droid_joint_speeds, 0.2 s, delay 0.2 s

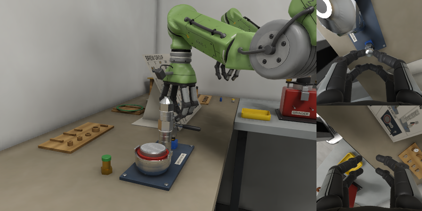R joints 35 -18 73 63 108 162 98, 404 -425 170, 0 0 -100, 90 -43 0, 31, tips 18 -23 146, 18 24 147, -18 24 147, -18 -24 147. L joints -22 -47 74 82 127 139 -42, 345 90 102, 0 0 -100, 98 -18 0, 14, tips 18 15 145, 18 -15 145, -18 -5 141, -18 5 141. Torso joints 803. Base. Camera -9 682 287, 57 -79 -22, -81 -59 3

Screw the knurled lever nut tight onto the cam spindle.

[0.00, 0.00, 0.00, 0.00, 0.00, 0.00, 0.00, 0.75, 0.000, 0.000, 0.000, 0.000, 0.000, 0.000, 0.000, 0.000, 0.000, 0.000, 0.000, 0.000, 0.01, -0.15, 0.13, -0.04, 0.06, -0.10, -0.82, 1.00, 0.000, 0.006, 0.005, 0.000, -0.010, 0.010, 0.000, -0.006, 0.006, 0.000, 0.010, 0.010, 0.000, 0.000, 0.000, 0.00]
